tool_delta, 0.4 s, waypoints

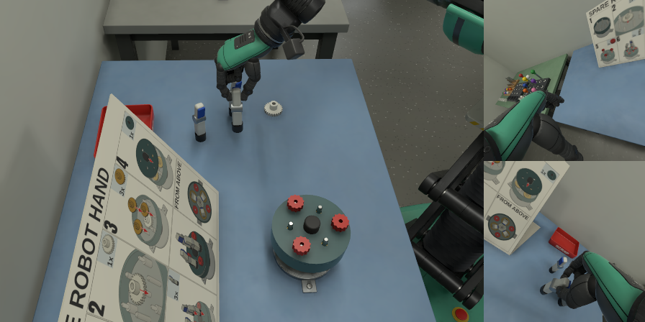R 1 561 614, 1 100 -1, -100 1 -2, 4, tips 15 34 124, 16 60 125, 7 45 63, -10 43 56, -22 42 51. L 342 445 76, 0 100 0, 75 0 66, 96, tips 15 12 123, 21 -106 124, 4 -106 125, -12 -107 122, -28 -104 102. Base. Camera 686, 2 78 62, 100 -2 0

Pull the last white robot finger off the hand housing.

R495502520500500501496t504534483i507466482m500500500r500499500l500500500 L500500500 B500500500
